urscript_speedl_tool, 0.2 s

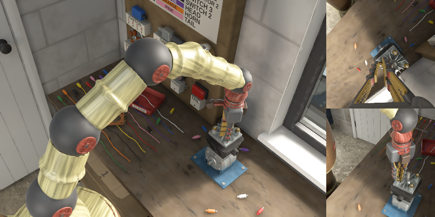R 252 1049 850, 0 100 1, -1 -1 100, 12. Base. Camera 1306, 1 73 68, 100 -2 0

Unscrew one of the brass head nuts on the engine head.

speedl(in_tool([-0.002, -0.011, -0.001, 0.00, -0.02, -2.01]), a=5)
rq_move(254)
set_base([0.000, 0.000, 0.00])
